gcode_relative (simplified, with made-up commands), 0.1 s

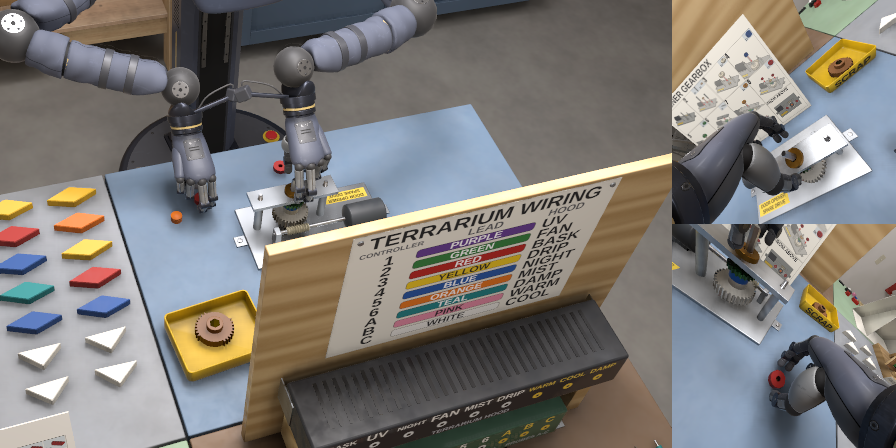R 485 -248 26, 0 0 -100, 100 -8 0, 39, tips 15 20 124, 24 74 125, 6 74 125, -10 40 66, -21 39 60. L 593 -104 125, 2 0 -100, -100 8 -2, 59, tips 15 -10 124, 23 -83 126, 7 -83 125, -10 -40 63, -22 -39 57. Camera 1674 -745 1571, -52 36 -78, 43 89 13

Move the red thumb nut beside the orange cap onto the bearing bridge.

T1 G91 G1 X0.6 Y0.6 Z-2.5 A0.0 B0.0 C0.0 S39.5
T2 G91 G1 X-0.8 Y0.3 Z8.1 A0.0 B0.0 C0.0 S58.6
T2 M100 (index) 1.0 0.2 0.0
T2 M100 (ring) 0.0 0.0 1.3
T2 M100 (little) 0.8 0.0 2.1
